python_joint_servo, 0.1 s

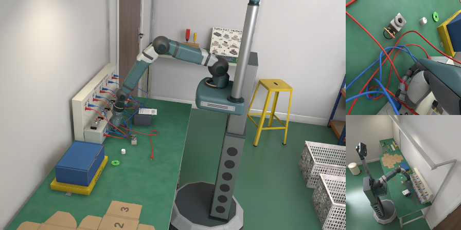R joints -18 66 86 12 -85, 614 145 830, 34 -52 -78, -3 83 -56, 0, tips 19 34 106, 18 55 109, 7 45 63. Torso joints 769. Base. Camera -4 1718 1824, 15 -87 -47, -97 -21 8
arm.servo_j([-0.312, 1.153, 1.496, 0.218, -1.486])
arm.gripper.move(0.000)
arm.move_thumb(0.019, 0.034, 0.106)
arm.move_index(0.018, 0.055, 0.109)
arm.move_middle(0.007, 0.045, 0.063)
torso.move(0.769)
base.move(0.000, 0.000, 0.000)

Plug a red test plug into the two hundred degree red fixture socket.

arm.servo_j([-0.309, 1.162, 1.473, 0.232, -1.480])
arm.move_thumb(0.019, 0.047, 0.099)
arm.move_index(0.022, 0.039, 0.099)
